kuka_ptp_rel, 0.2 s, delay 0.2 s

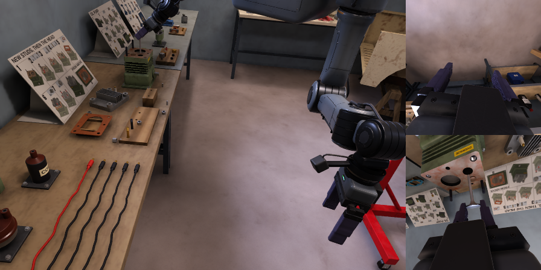R joints 3 109 -115 116 58 -37 -55, 41 -694 262, 36 -62 -70, 86 50 0, 31. L joints -3 -2 31 113 19 -105 69, 361 441 193, 13 -4 -99, 87 48 9, 94. Torso joints 628. Base. Camera 880 488 673, -63 -54 -57, -69 72 8

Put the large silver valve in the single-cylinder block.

R: PTP_REL {A1 0.19, A2 -1.28, A3 -0.05, A4 -0.99, A5 0.01, A6 -0.52, A7 0.14}
R: GRIP(0.0)
